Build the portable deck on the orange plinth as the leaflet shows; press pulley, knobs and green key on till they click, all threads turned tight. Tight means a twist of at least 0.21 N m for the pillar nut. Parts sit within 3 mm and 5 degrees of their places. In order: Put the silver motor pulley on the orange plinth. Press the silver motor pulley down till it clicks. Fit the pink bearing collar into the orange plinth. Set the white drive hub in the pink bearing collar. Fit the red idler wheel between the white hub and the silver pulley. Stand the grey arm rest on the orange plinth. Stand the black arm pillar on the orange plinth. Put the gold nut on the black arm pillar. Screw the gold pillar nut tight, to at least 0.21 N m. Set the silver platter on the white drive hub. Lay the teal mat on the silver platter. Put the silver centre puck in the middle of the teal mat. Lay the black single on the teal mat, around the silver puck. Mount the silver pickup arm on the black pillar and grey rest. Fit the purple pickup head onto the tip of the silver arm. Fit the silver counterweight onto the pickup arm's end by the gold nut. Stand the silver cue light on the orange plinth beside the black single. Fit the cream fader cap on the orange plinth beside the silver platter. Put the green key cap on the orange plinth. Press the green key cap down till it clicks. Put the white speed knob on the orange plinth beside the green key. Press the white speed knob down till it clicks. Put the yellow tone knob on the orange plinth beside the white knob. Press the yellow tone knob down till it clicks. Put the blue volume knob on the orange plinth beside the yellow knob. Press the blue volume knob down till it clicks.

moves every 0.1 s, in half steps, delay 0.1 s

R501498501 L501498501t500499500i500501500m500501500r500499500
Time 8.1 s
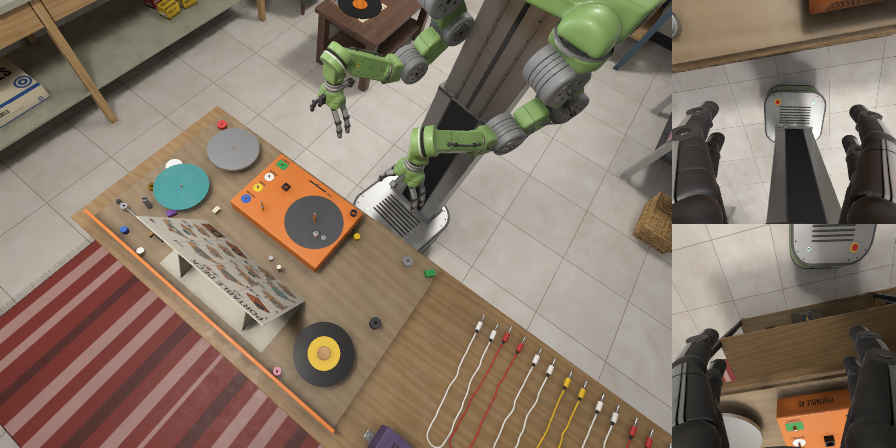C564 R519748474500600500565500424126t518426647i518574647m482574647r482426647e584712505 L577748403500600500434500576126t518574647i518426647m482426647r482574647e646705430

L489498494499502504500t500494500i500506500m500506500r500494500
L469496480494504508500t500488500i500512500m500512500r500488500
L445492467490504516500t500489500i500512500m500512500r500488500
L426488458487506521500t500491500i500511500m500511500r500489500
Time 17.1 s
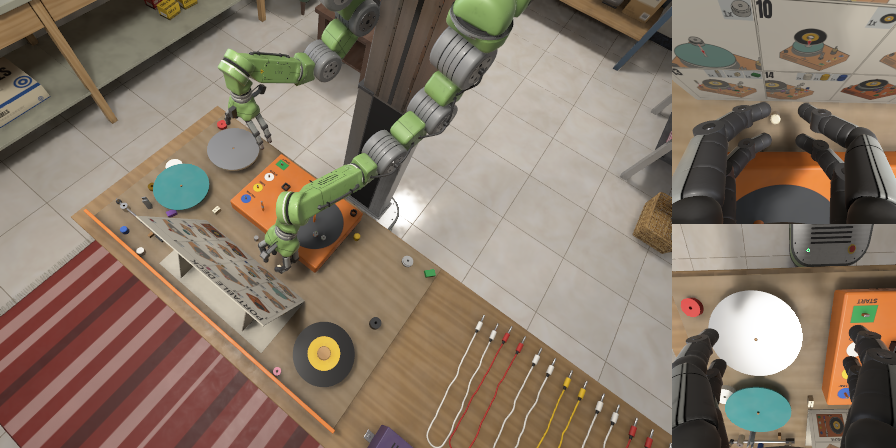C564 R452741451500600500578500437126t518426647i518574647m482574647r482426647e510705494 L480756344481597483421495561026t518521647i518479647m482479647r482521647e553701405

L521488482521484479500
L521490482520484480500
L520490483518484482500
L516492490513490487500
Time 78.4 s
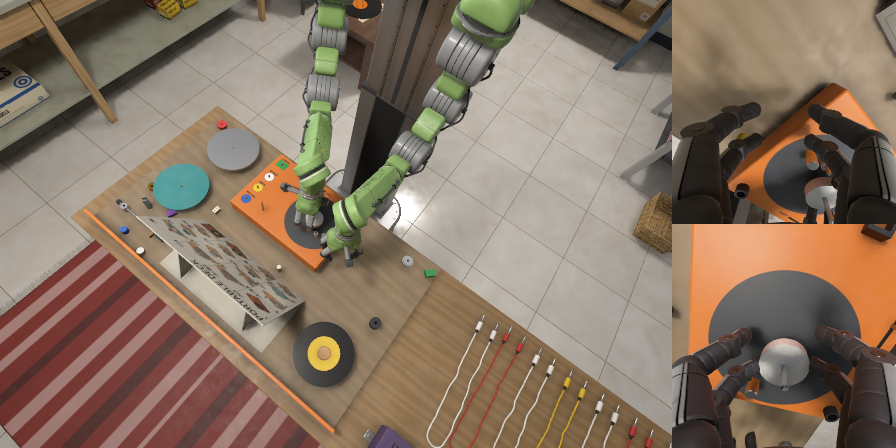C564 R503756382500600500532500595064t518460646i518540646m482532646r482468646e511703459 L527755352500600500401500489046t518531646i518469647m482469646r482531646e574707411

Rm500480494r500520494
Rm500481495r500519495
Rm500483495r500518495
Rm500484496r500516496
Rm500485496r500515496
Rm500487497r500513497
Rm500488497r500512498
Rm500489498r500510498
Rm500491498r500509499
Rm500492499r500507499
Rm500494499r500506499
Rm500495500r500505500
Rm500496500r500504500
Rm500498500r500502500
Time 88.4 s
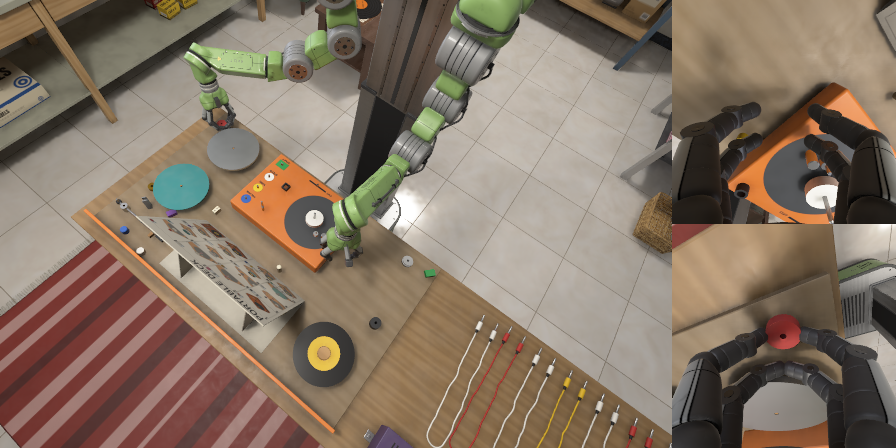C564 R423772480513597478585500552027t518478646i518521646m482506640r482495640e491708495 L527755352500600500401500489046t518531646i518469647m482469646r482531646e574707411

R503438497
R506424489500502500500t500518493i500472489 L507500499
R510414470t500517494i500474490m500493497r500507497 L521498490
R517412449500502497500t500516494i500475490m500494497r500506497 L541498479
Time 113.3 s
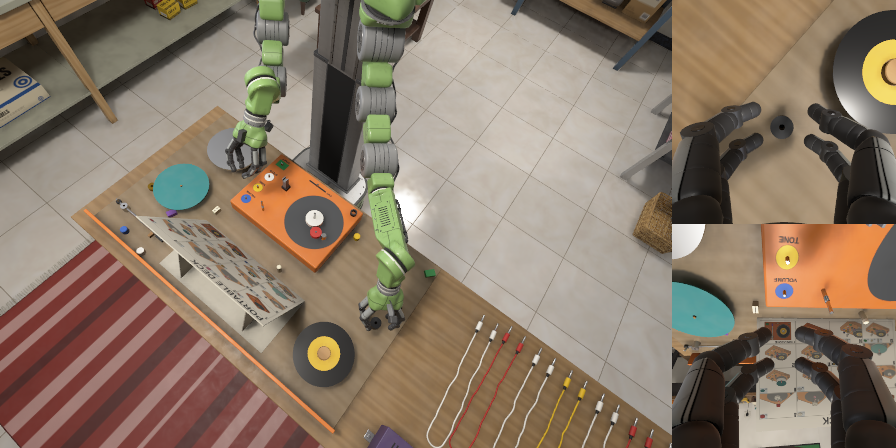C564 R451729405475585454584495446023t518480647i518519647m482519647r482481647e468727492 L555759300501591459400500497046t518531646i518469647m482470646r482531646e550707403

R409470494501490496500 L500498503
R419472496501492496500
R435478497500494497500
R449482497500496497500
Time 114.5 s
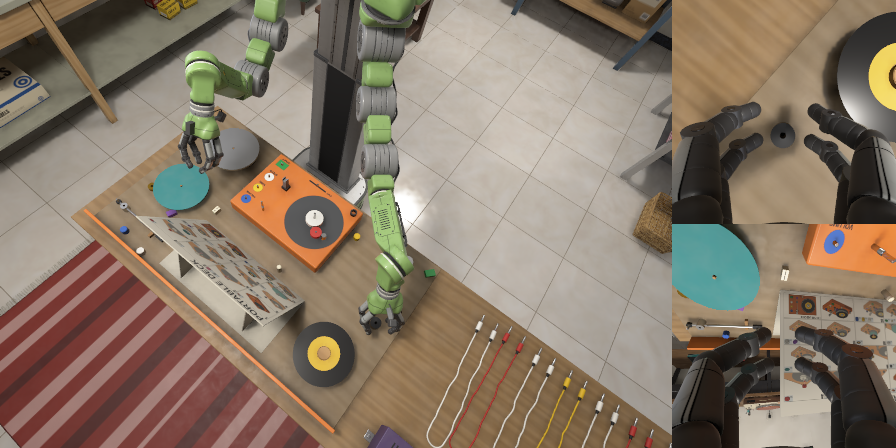C564 R426721402484587453588491454023t518480647i518519647m482519647r482481647e454719486 L555762299501591458400500498046t518531646i518469647m482470646r482531646e550708403

L501536504
L499524504
L500510503
hold
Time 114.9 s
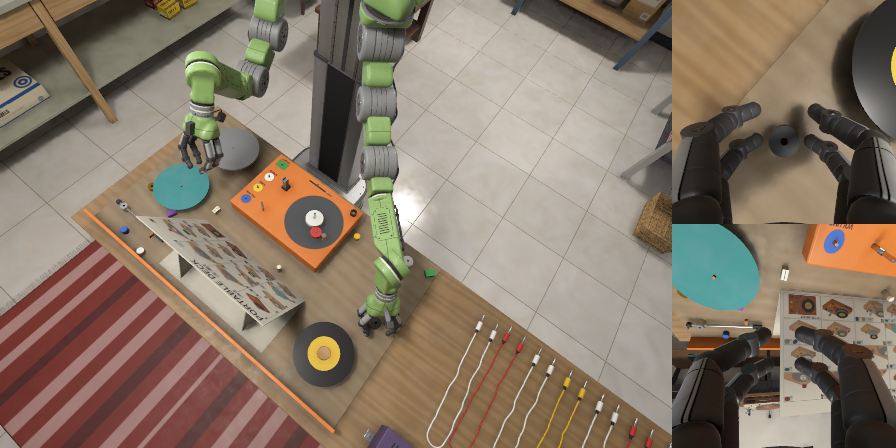C564 R426721402484587453588491454023t518480647i518519647m482519647r482481647e454719486 L555770299501590457400500498046t518531646i518469647m482470646r482531646e550710403

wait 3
Lt500498500i500503500m500503500r500498500
L499496504t500492500i500508500m500508500r500492500
Lt500488500i500512500m500512500r500489500
Lt500495500i500505500m500504500r500495500
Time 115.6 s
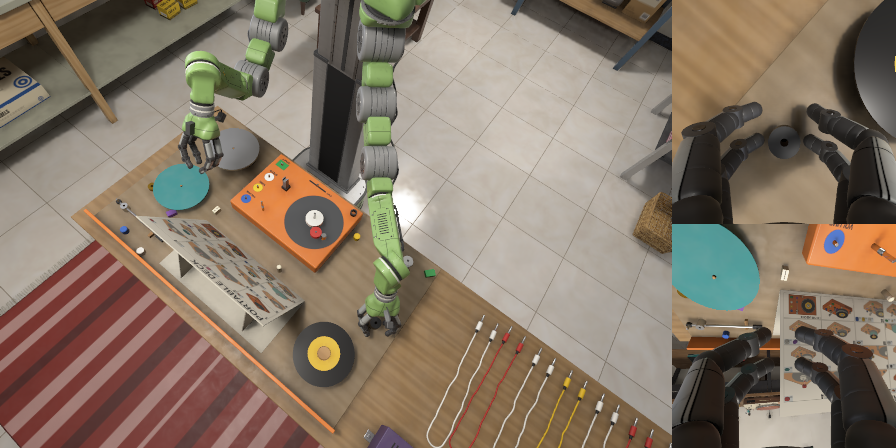C564 R426721402484587453588491454023t518480647i518519647m482519647r482481647e454719486 L555771299501590457400500498037t518526646i518473647m482474646r482527646e550711404

L499498504t500495499i500509498m500508498r500492498
Lt500491496i500515494m500517494r500484494
Lt500484493i500524489m500526489r500474489
Lt500486494i500520491m500527489r500474489
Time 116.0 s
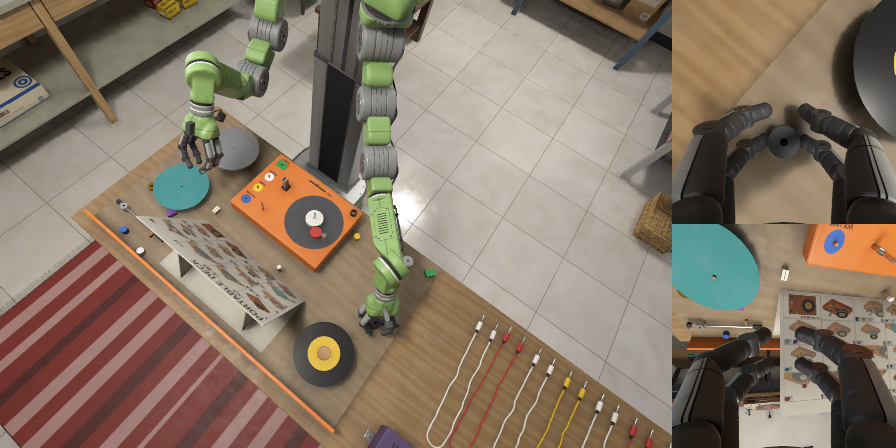C564 R426721402484587453588491454023t518480647i518519647m482519647r482481647e454719486 L555771299501590457400500498020t518519645i518483645m482478646r482523646e550711404

L500496503t500492497i500512495
Lt500499500i500501500m500521491r500478492
Lt500506502i500492504m500511496r500488496
Lt500512505i500483507m500502500r500498500
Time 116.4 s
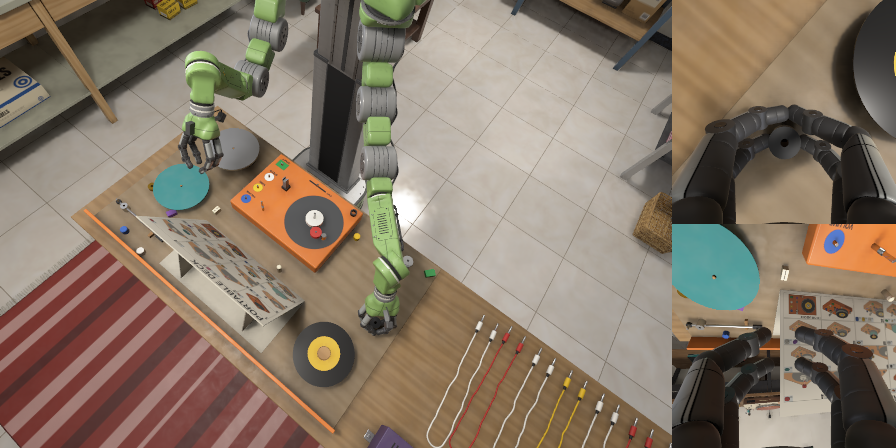C564 R426721402484587453588491454023t518480647i518519647m482519647r482481647e454719486 L555771299501590457400500498000t518510642i518497639m482479646r482522646e550711404

Lt500511504
Lt500501500i500499500m500512496r500488496
Lt500489495i500516493m500523491r500477491
Lt500485494i500521490m500526489r500473489
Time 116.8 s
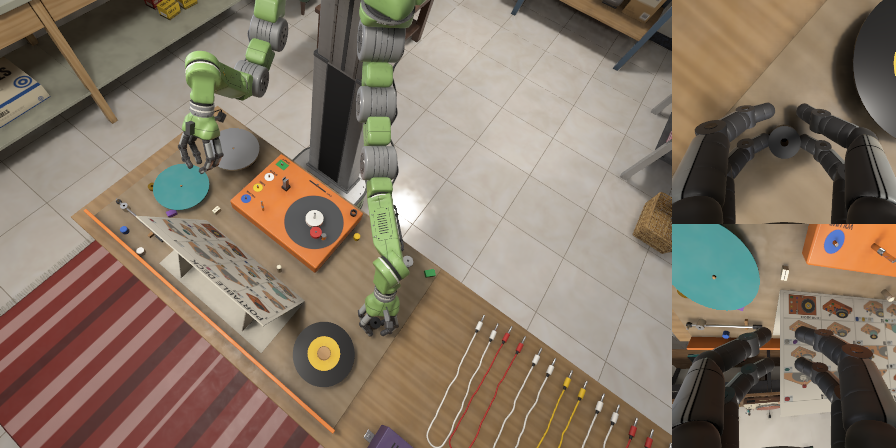C564 R426721402484587453588491454023t518480647i518519647m482519647r482481647e454719486 L555771299501590457400500498011t518516644i518489643m482479646r482522646e550711404

Lt500490496i500514493
Li500506498
Lt500503501i500496502m500516494r500483494
Lt500510503i500487505m500506498r500494498
Lt500512505i500484506m500502500r500498500
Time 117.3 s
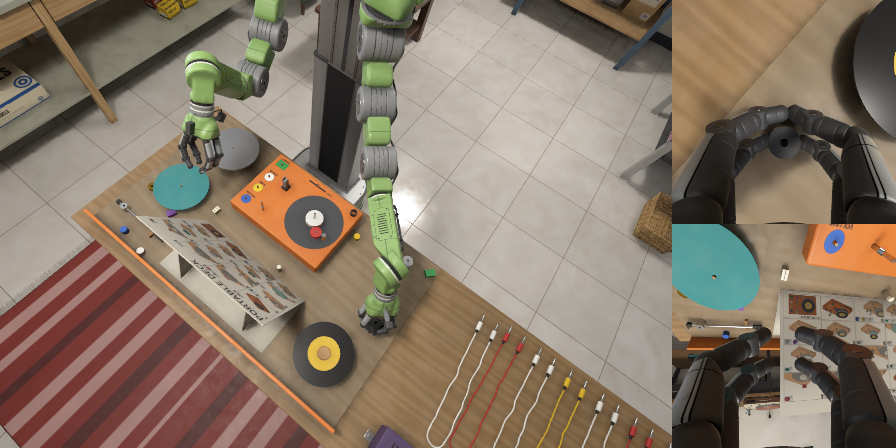C564 R426721402484587453588491454023t518480647i518519647m482519647r482481647e454719486 L555771299501590457400500498000t518511642i518496640m482479646r482522646e550711404

Lt500507502i500491503m500507498r500494498
Lt500494498i500507497m500517494r500483494
Lt500485494i500520491m500526489r500473489
Li500518492
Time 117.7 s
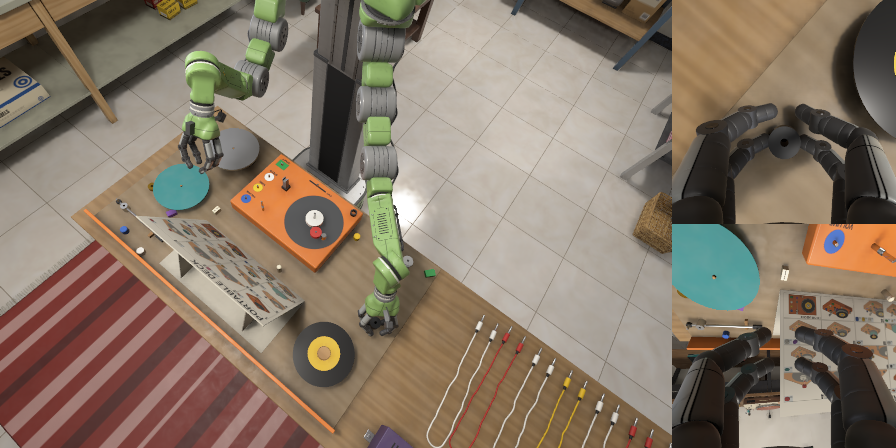C564 R426721402484587453588491454023t518480647i518519647m482519647r482481647e454719486 L555771299501590457400500498004t518512642i518492641m482479645r482522645e550711404

Lt500493498i500510496r500475490
Lt500499500i500501500m500521492r500479492
Lt500506503i500492504m500512497r500489497
L500494503t500512504i500483506m500502500r500499500
L500478503r500498500
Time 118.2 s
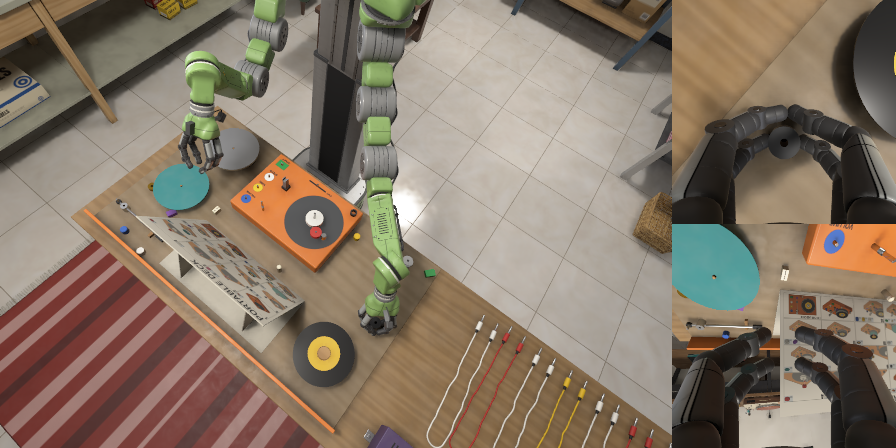C564 R426721402484587453588491454023t518480647i518519647m482519647r482481647e454719486 L555771299501590457400500498002t518512643i518494641m482479646r482522646e550711404

L496458507t500501500i500498500m500511496r500489497
L482448521t500490496i500514494m500521492r500478492
R496500507 L463448540t500485494i500521491m500526489r500474489
R482504518501500501500 L442458561t500490495i500515493r500474489
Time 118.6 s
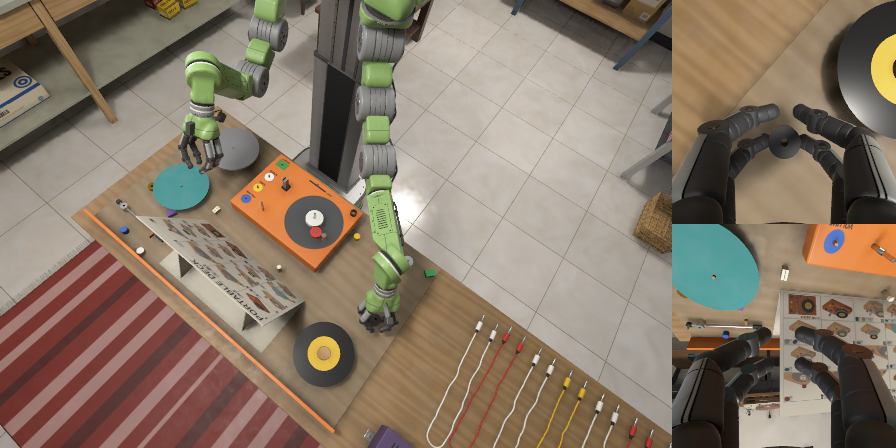C564 R426721402484587453588491454023t518480647i518519647m482519647r482481647e454719486 L553763301501590457400500498006t518513643i518491642m482479646r482522646e550711405

R465510530504500501500 L426468574t500496498i500507497
R448516544507502504500 L417476583t500503501i500497502m500516494r500483494
R435520551508502506500 L415474585t500509503i500487505m500506498r500494498
R425524558508502506500 L417476583503500500500t500512504i500483506m500502500r500498500
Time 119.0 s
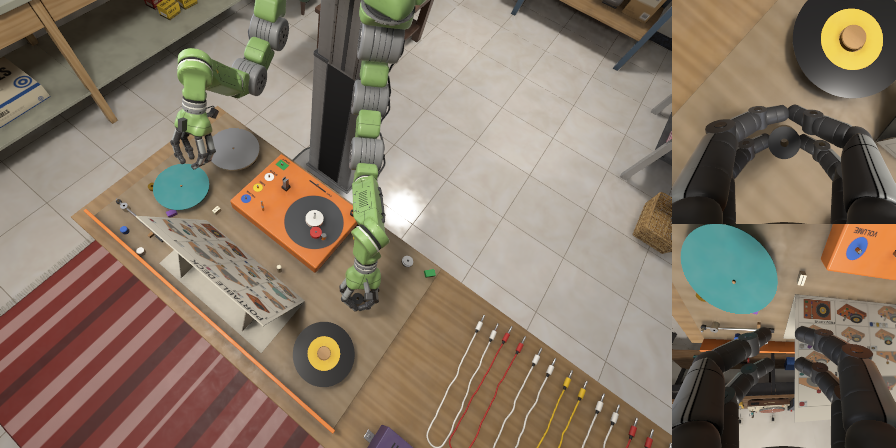C564 R416724410481588456588495453023t518480647i518519647m482519647r482481647e451721490 L536756318501590456400500498002t518512642i518494641m482479646r482522646e542721420

R421524562508502506500 L418476582t500507502i500490503m500506498r500494498
R421524562510504507500 L417476583t500495498i500507497m500517494r500483494
R424524559510504507500 L417476583t500485495i500520491m500526489r500473489
R431522555508502506500 L417476583t500487495r500474489
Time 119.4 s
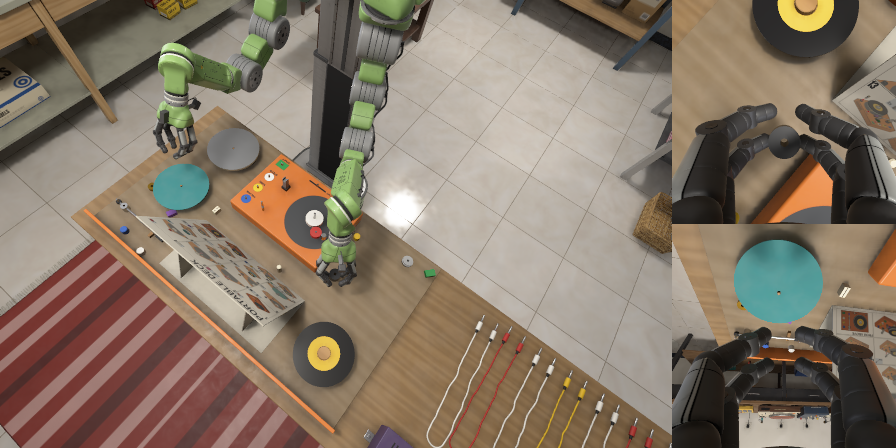C564 R401729420478590462587501452023t518480647i518519647m482519647r482481647e447722494 L521752332501590456400500498012t518516643i518488643m482479646r482522646e538724428

R439520550507502504500 L417478583t500493497i500510495
R452514540506502506500 L417476583t500499500i500501500m500521492r500479492
R463512531504502504500 L417476583t500506503i500492504m500511497r500489497
R479506518 L417476583t500513505i500483507m500502500r500499500
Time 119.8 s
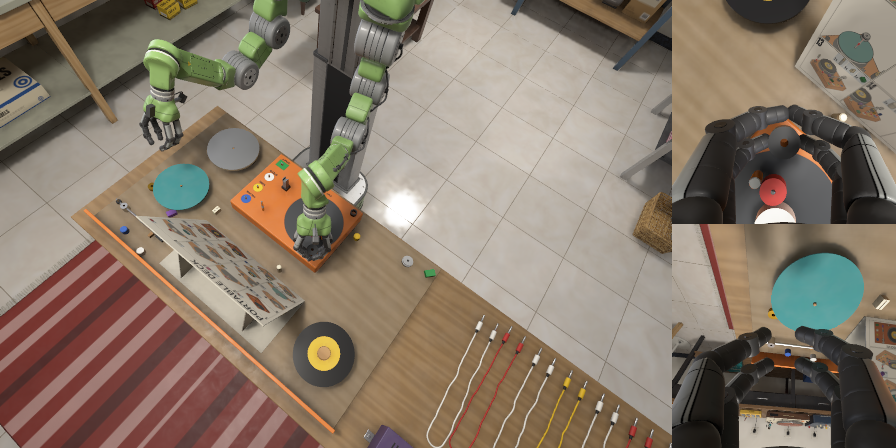C564 R389733430474591466587506451023t518480647i518519647m482519647r482481647e443724499 L502746351501590457400500498000t518510642i518496640m482479646r482522646e532725440

L417478583t500511504m500502500
L417478583t500501500i500498500m500511496r500488496
L418476582t500488495i500515493m500522491r500477491
L419476581t500485493i500521490m500526489r500473489
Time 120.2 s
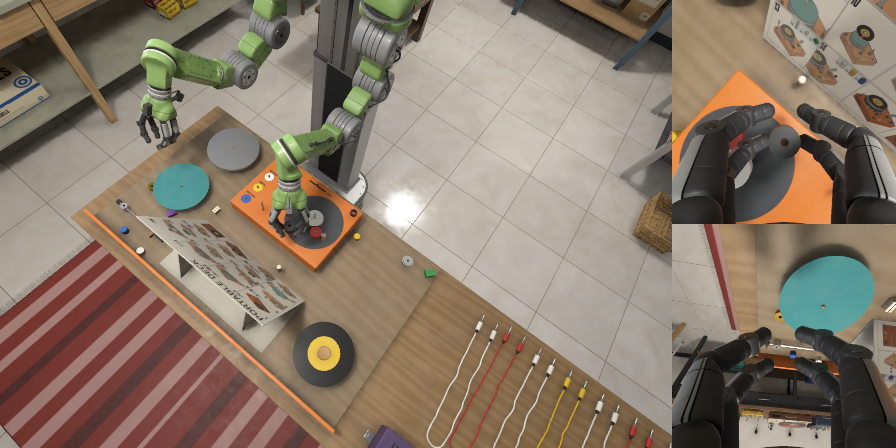C564 R387734431474591467587507451023t518480647i518519647m482519647r482481647e442724499 L485742368501590457400500498012t518516644i518488643m482479646r482522646e527724447

L422478578t500490495i500515493
L431482572t500496499i500506498r500475490
L441488562t500503501i500496502m500516494r500484494
L456500547t500509504i500487506m500506499r500494499
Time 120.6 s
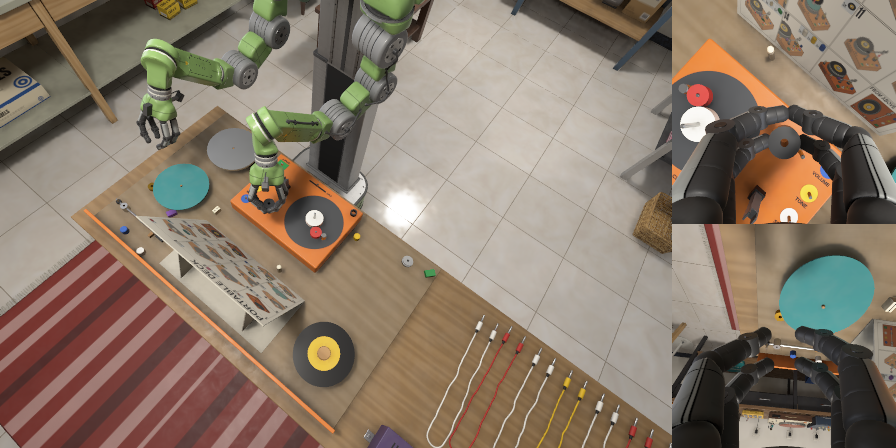C564 R387734431474591467587507451023t518480647i518519647m482519647r482481647e442724499 L472738381501590457400500498000t518509641i518497639m482480645r482522646e523722450

L470512533t500512504i500484506m500501500r500498500
L486512517t500503502i500495502m500511497r500489497
L496504507t500491496i500512494m500522491r500478491
Lt500486494i500519491m500526489r500474489
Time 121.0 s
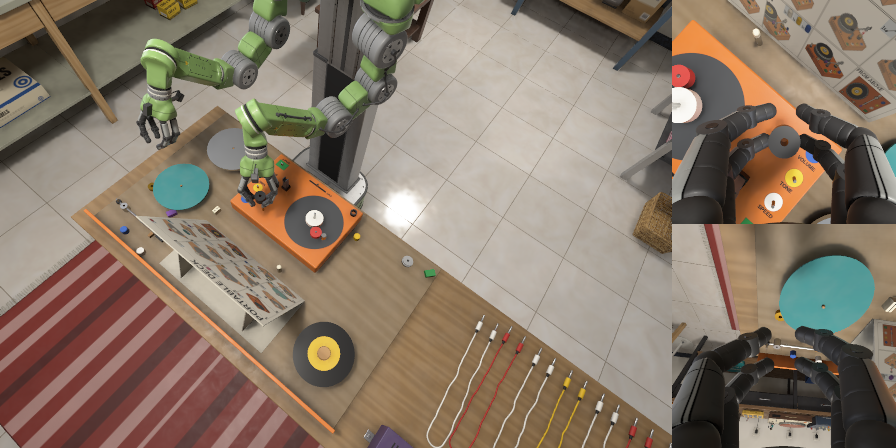C564 R387734431474591467587507451023t518480647i518519647m482519647r482481647e442724499 L466740386501590457400500498016t518518645i518486644m482479646r482522646e520722452

Li500515493
Lt500496498i500506497
Lt500503501i500496502m500516494r500483494
L503498500t500510504i500487505m500506498r500494498
R504498501 Lt500512504i500484506m500501499r500498499
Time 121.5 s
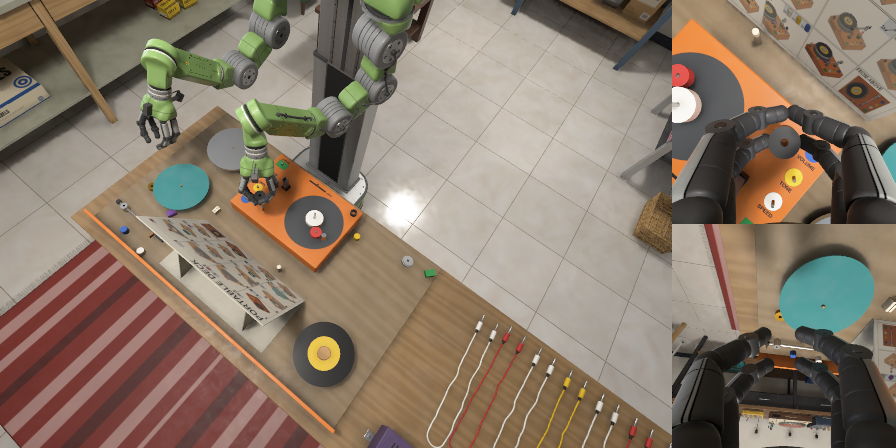C564 R387734431474591467587507451023t518480647i518519647m482519647r482481647e442724499 L466740386501590457400500498000t518511642i518496640m482480646r482522646e520722452

Lt500503501i500495502m500511496r500489496
Lt500491497i500511495m500522492r500478492
Lt500486494i500519491m500526489r500474489
Lt500490496i500515493r500475490
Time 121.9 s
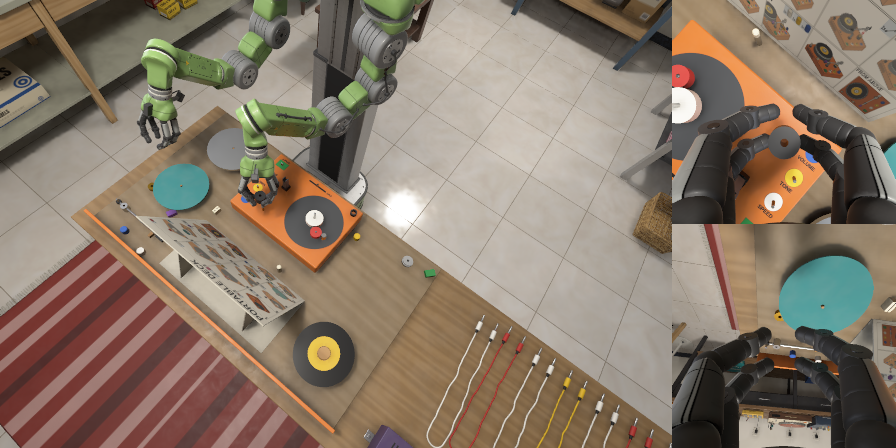C564 R388733431474591467587507451023t518480647i518519647m482519647r482481647e443724499 L466740386501590457400500498005t518513643i518492641m482480645r482522645e520722452

Lt500496498i500506497
L503502500t500503502i500496503m500516495r500484495
L504506499t500510504i500487506m500506499r500494499
L504508499t500512504i500484506m500501500r500498500
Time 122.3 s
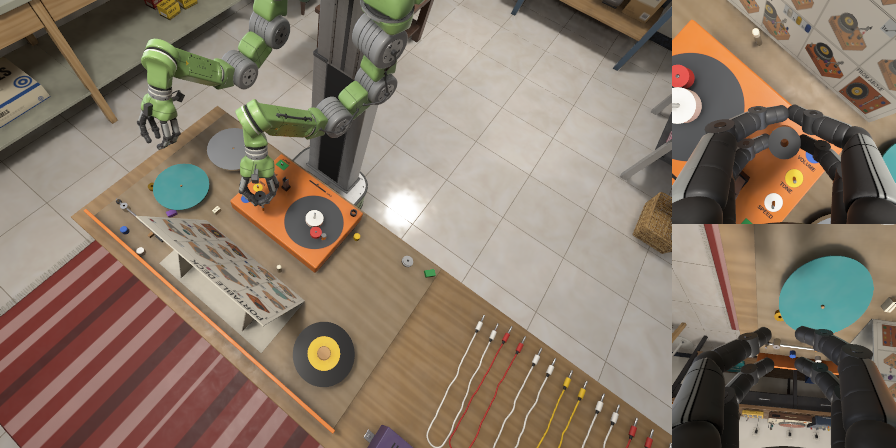C564 R388734431474591467587507451023t518480647i518519647m482519647r482481647e443724499 L466740386501590457400500498000t518511642i518496640m482480645r482522645e520722452

L503508500t500506502i500492503m500507498r500493498
L503510500t500493497i500508496m500518493r500482493
R501498501 L504512501t500485494i500519491m500526489r500474489
L503512503
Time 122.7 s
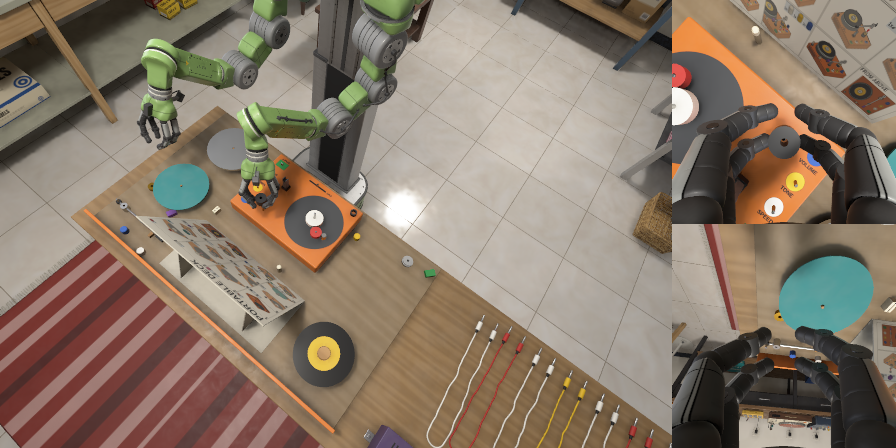C564 R388734431474591467587507451023t518480647i518519647m482519647r482481647e443724499 L467743386501590457400500498009t518515643i518489642m482479646r482522645e521723452

L501510501t500494498i500509496
L501510501t500501501i500500501m500520493r500480493
L501510501t500507503i500491504m500510497r500490497
L501510501t500512504i500484506m500501500r500498500
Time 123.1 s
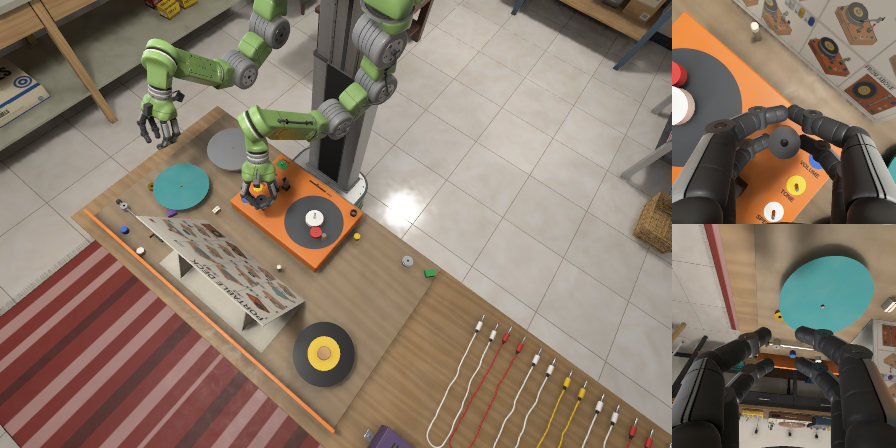C564 R388734431474591467587507451023t518480647i518519647m482519647r482481647e443724499 L467745386501590457400500498000t518510642i518496640m482480646r482522645e521724453

L501510501t500507502i500490504m500507498r500493498
L501510501t500496498i500504498m500517494r500483494
L501510501t500487495i500518492m500526489r500474490
L501510501t500488495i500517492r500475490
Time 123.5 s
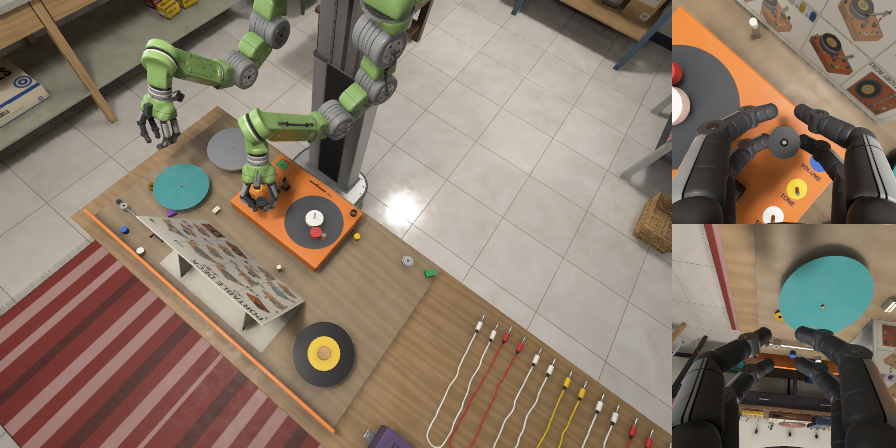C564 R388733431474591467587507451023t518480647i518519647m482519647r482481647e443724499 L467747386501590457400500498010t518515643i518489643m482479646r482522646e522726453

L503510503t500494497i500510495
L503510503t500500501i500501500m500520492r500480492
L501510501t500507503i500491504m500510497r500490497
L501510501t500512505i500483507m500502500r500499500
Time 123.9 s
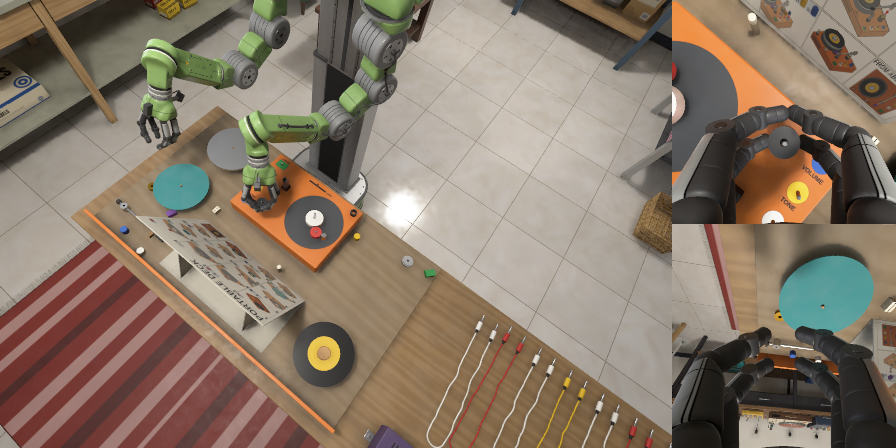C564 R388733431474591467587507451023t518480647i518519647m482519647r482481647e443724499 L467750386501590457400500498000t518510642i518497640m482480646r482521645e522727454

L501510501t500508502i500489504m500507498r500494498
L501512501t500496498i500504498m500517494r500483494
L503512500t500486494i500519491m500526489r500474489
L503510500
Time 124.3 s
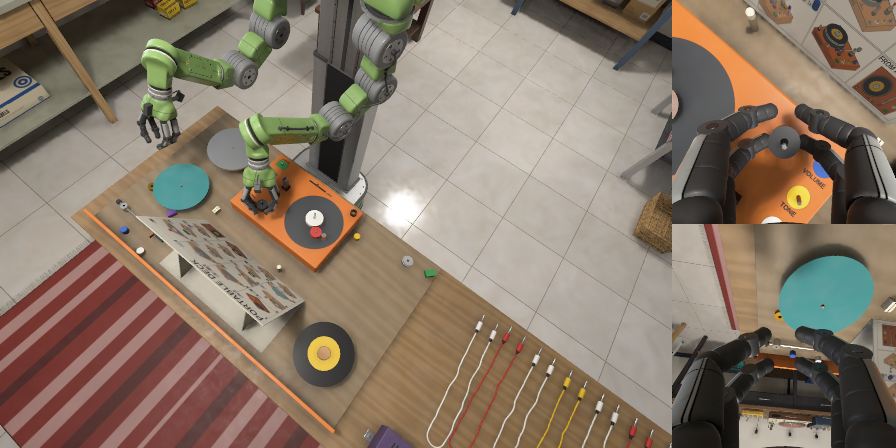C564 R388734431474591467587507451023t518480647i518519647m482519647r482481647e443724499 L467753386501590457400500498011t518515644i518489643m482479646r482522646e523728454

L501510501t500494497i500510495r500475490
L501510501t500501500i500501500m500520492r500480493
L501510501t500507503i500491504m500510497r500490497
L501510501t500513504i500483506m500501499r500498500
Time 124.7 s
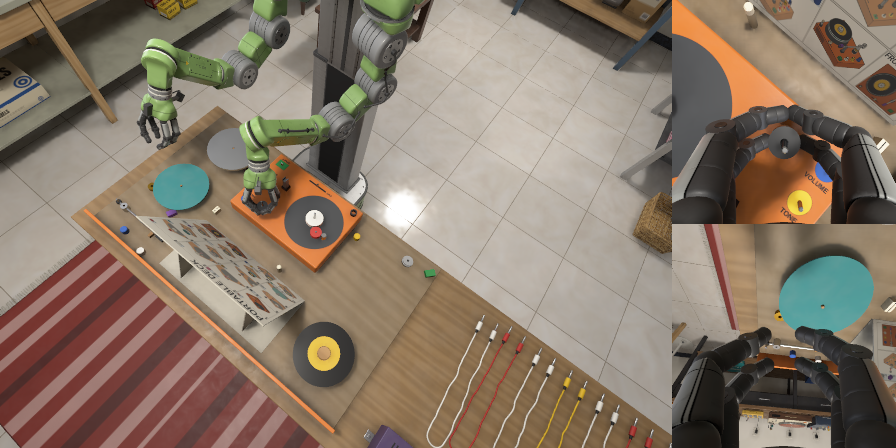C564 R388734431474591467587507451023t518480647i518519647m482519647r482481647e443724499 L467755386501590457400500498000t518510642i518497640m482480646r482522645e523729454

L501510501t500507503i500489504m500507498r500493498
L501510501t500496499i500505498m500518494r500482494
Lt500486494i500518491m500526489r500474489
Lt500487495i500517492
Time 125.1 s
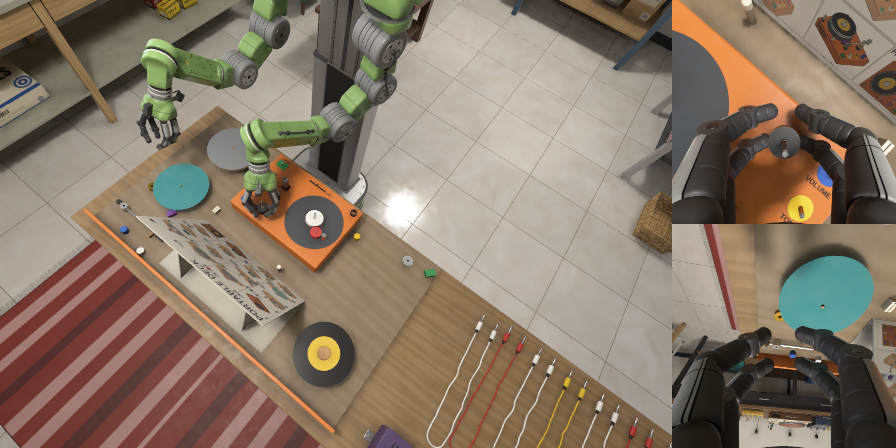C564 R388733431474591467587507451023t518480647i518519647m482519647r482481647e443724499 L467757386501590457400500498010t518515644i518489643m482480646r482522646e524730455

Lt500493497i500509496
Lt500500501i500500501m500520492r500480493
Lt500503502i500496503m500515495r500484495
Lt500508503i500490504m500509497r500490497
Lt500514504i500481506m500498500r500501500
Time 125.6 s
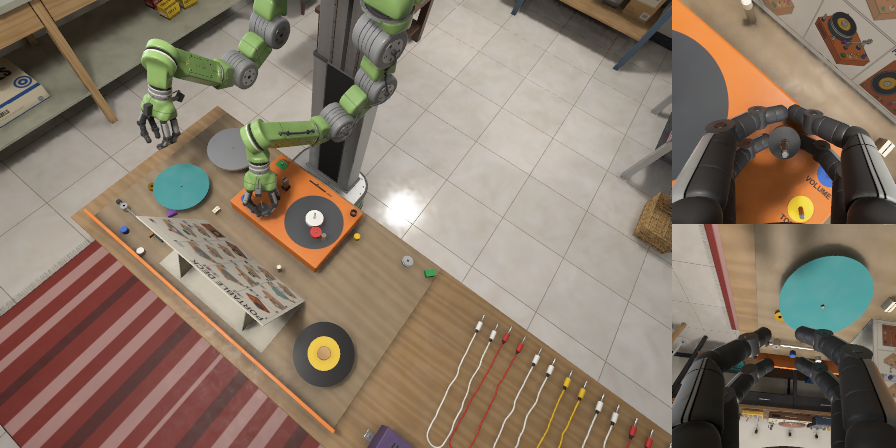C564 R388733431474591467587507451023t518480647i518519647m482519647r482481647e443724499 L467757386501590457400500498000t518511643i518495641m482480646r482522646e524730455

Lt500517503i500477505m500492501r500507501
Lm500491501r500508501
Lm500492501r500508501
Lm500496500r500503500
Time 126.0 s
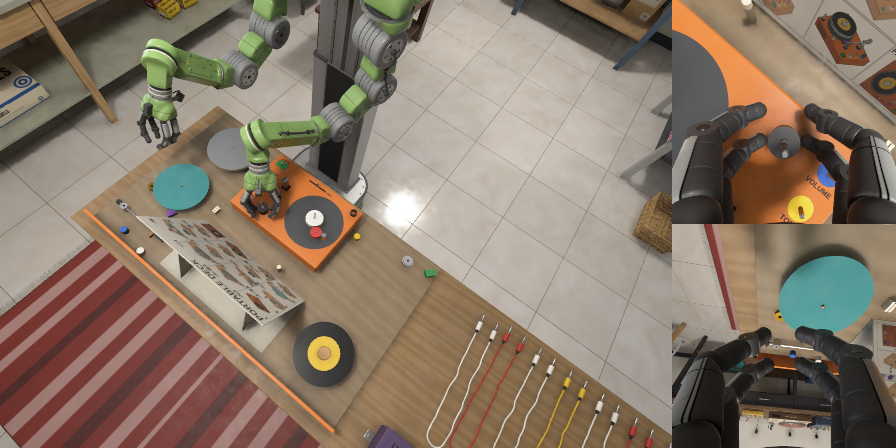C564 R388734431474591467587507451023t518480647i518519647m482519647r482481647e443724499 L467757386501590457400500498041t518529646i518472646m482471647r482529647e524730455

Lm500499500
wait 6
L501488501
L501476501
L501464501
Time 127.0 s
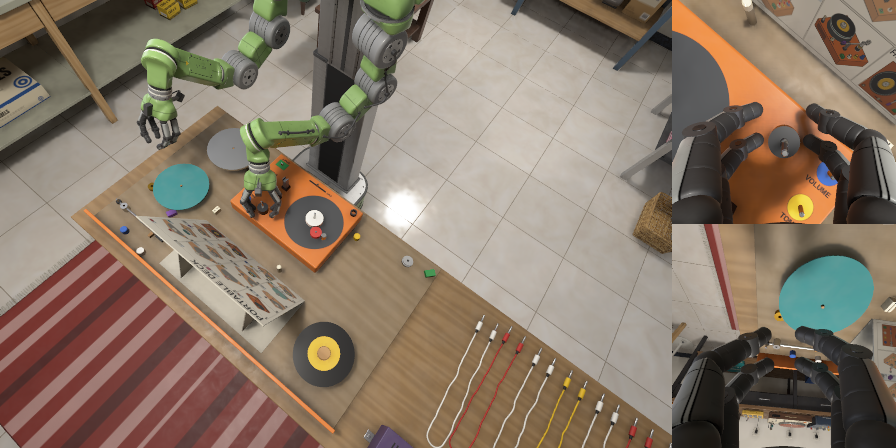C564 R388734431474591467587507451023t518480647i518519647m482519647r482481647e443724499 L467756386501590457400500498042t518529646i518471646m482470647r482530647e524730455

L503460503
L501460501
L503466500
L503478500
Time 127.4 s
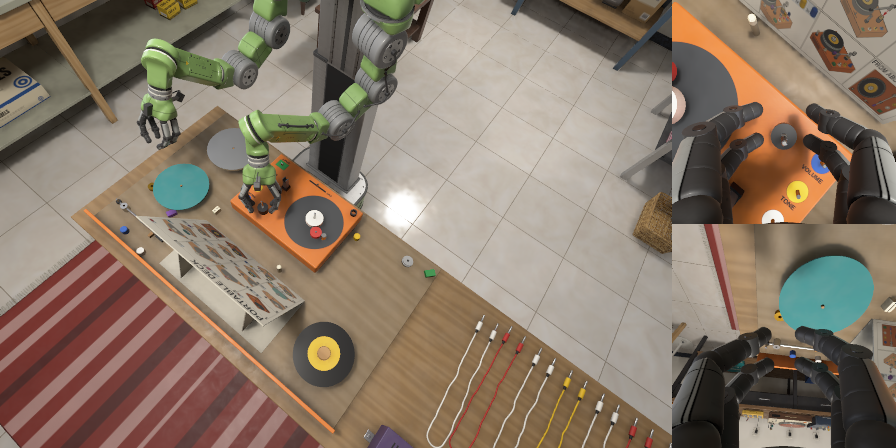C564 R388733431474591467587507451023t518480647i518519647m482519647r482481647e443724499 L467748386500590457400500498042t518529646i518471646m482470647r482530647e522727454

hold
L501498501
hold
R500498500500502500500t500498500i500503500m500503500r500497500 L503498500
R494498494501512493500t500492500i500508500m500508500r500492500 L511490483499500501500
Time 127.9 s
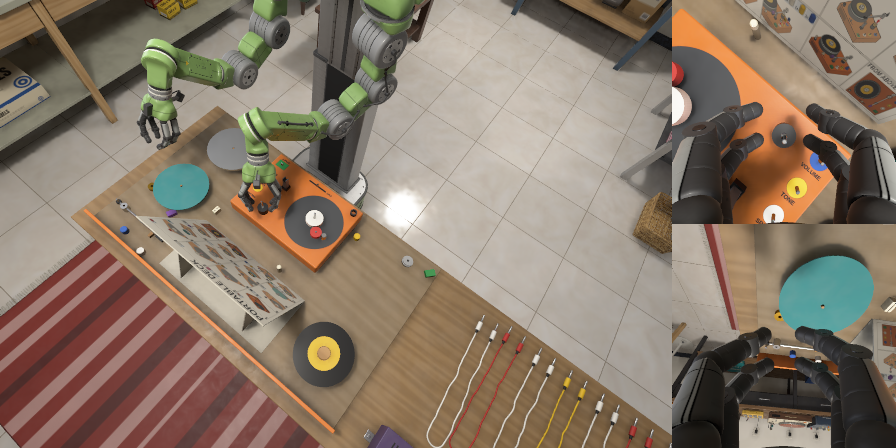C564 R388734431474591467587507450023t518480647i518519647m482519647r482481647e443724499 L467746386501590457400500498042t518529646i518471646m482470647r482530647e522725453

R486500489501524487500 L521482462
R482500484501530484500 L531474441499500504500
R480502483503532483500 L538470428499502507500
R482500484503532483500 L545466418497502508500
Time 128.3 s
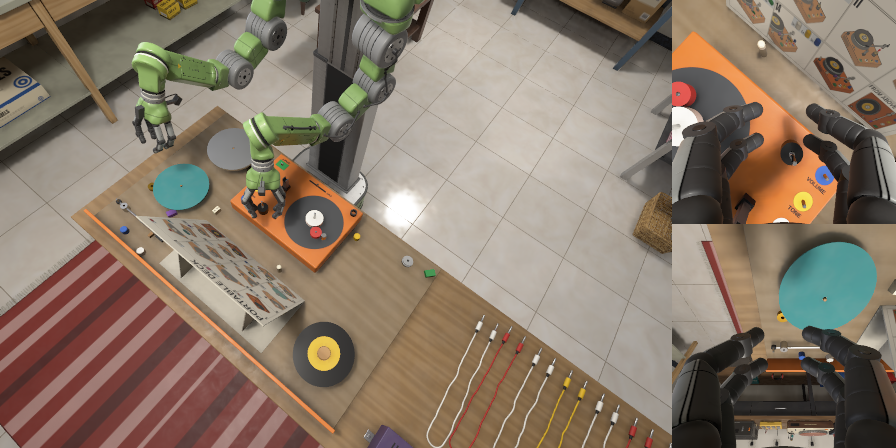C564 R385734429477593472578500437038t518473647i518527647m482526647r482473647e439721496 L471743377499590457400498498042t518529646i518471646m482470647r482530647e522724450

R482498484501532484500 L548462412496502507500
R483498486501532484500 L549460411496502507500
R482498487503534486500 L551458409496502507500
R480500486503534486500 L551460409497500508500
